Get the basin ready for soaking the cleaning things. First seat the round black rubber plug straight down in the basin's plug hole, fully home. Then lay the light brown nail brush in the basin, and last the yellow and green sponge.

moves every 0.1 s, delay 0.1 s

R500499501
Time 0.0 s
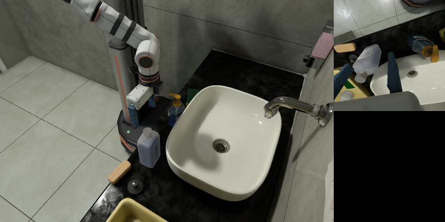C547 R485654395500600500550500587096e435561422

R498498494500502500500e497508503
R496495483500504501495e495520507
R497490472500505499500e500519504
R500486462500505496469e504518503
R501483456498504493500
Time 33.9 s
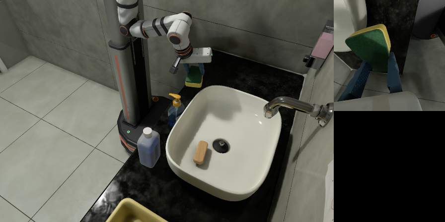C547 R527657445528595515407523529046e463623480

R528502460498502502500
R527509461498502502500
R525518464498502502500
R523526467498502502500
R519534472498502502500
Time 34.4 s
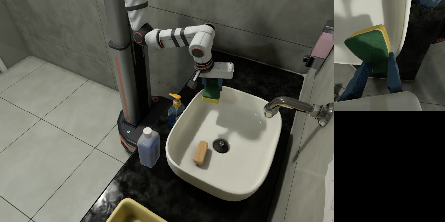C547 R542660423523596513407518532046e479619460

R515538477497502502500
R511537483497501501500
R508533488497501501500
R505526492
R503519494498500500500
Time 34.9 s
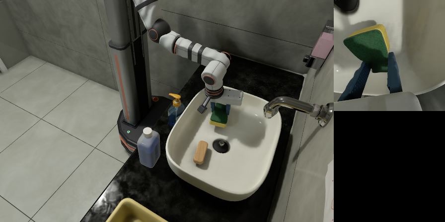C547 R549680410518598511407513535046e494611453

R501511497498500500500
hold
hold
hold
hold
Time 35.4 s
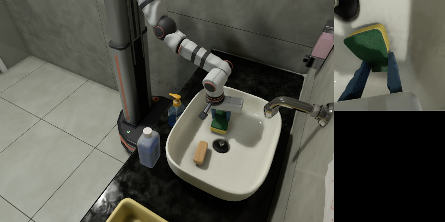C547 R550685408518598509407514535046e498608451

hold
R500499502
R499499503
hold
hold
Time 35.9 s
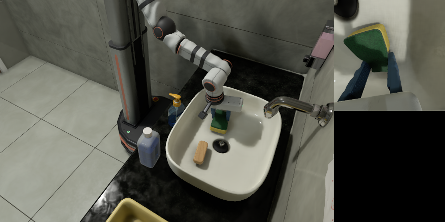C547 R550685409518598509407514535046e498609452

hold
R500500501
R501502500
R501503500
R501504501
R500503501
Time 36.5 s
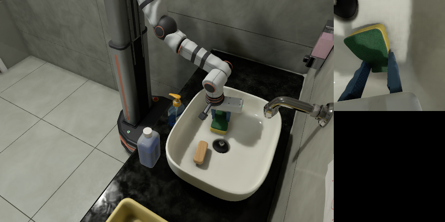C547 R550686408518598509407514535046e499608451

hold
hold
R500500501500500500534
hold
hold
hold
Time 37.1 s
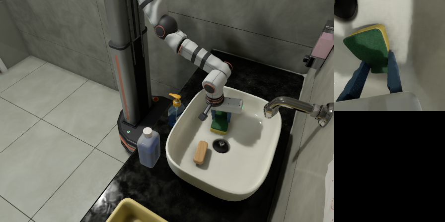C547 R550687408518598509407514535056e499607451

hold
hold
hold
hold
R496488502
R493475503
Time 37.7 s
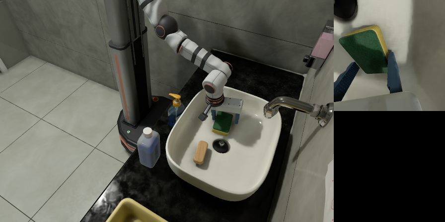C547 R551687408518598509407514535080e500607451

R492463505
R494454506500500500500
R495450507
R496452507
R497461505
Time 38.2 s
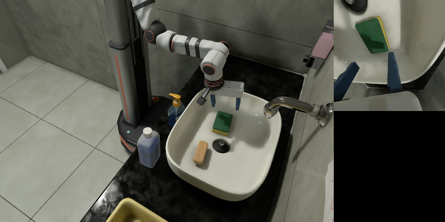C547 R547666410519598508408515535080e489614454

R498473504
R499486502
hold
R500499501
hold
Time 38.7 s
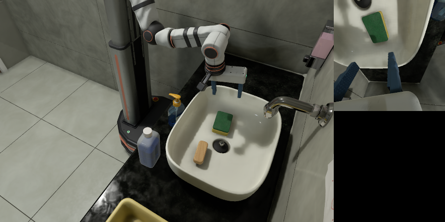C547 R547653412519598509407515535080e488614453

hold
hold
hold
hold
hold
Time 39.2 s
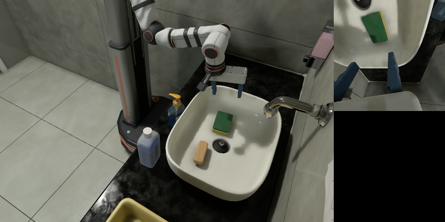C547 R547653412519598509407514535080e488614453

hold
hold
hold
hold
hold
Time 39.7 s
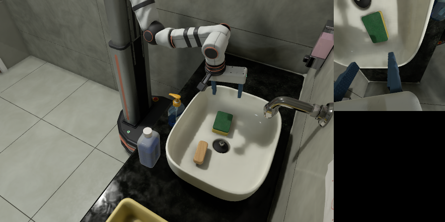C547 R547653412519598509407514535080e488614453

done
